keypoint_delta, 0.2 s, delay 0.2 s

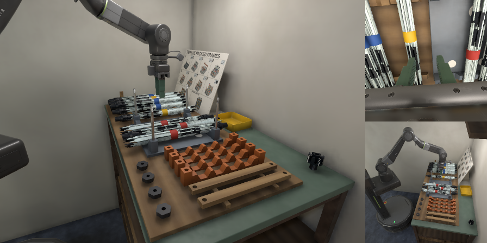R -92 208 833, -1 100 -1, 41 0 -91, 37. Base. Camera 343, 0 37 93, 100 -1 0

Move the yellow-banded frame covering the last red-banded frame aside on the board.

R449500611499500501499500501 B500500500
